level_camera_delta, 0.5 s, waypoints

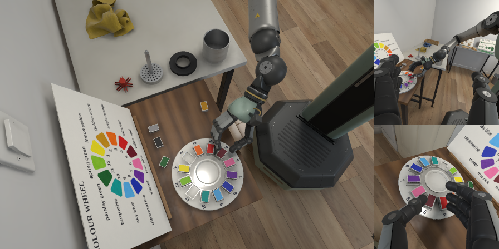R 109 672 206, -45 59 -67, -89 -39 25, 33, tips 0 -26 145, 23 25 147, 0 25 147, -23 25 147. L 384 422 10, -54 7 84, 83 -10 54, 126, tips 0 76 145, 23 -74 147, 0 -74 147, -23 -74 147. Camera 748, 0 93 37, 100 0 0

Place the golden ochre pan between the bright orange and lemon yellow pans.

R463507603500565501500t500500500i500499500m500499500r500500499 L500500500500500500500
